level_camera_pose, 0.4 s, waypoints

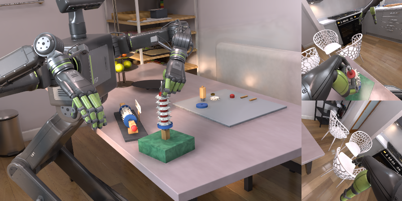R -199 337 950, 0 100 0, 76 1 -65, 96, tips 15 -12 123, 21 106 124, 4 106 125, -13 107 122, -28 104 102. L 9 389 1277, -43 90 -3, -8 -1 100, 16, tips 18 -25 107, 17 -67 108, 7 -45 64, -10 -42 57, -22 -42 52. Base. Camera 604, -2 30 95, 100 8 0
R450584488500600500576501435096t500500500i500500500m500500500r500500500l500500500 L502597569457590497492499600016t500500500i500500500m500500500r500500500l500500500 B500500500

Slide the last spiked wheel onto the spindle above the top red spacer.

L502597569457590497492499600024t499505499i499493499m500501508r500502505l500502505
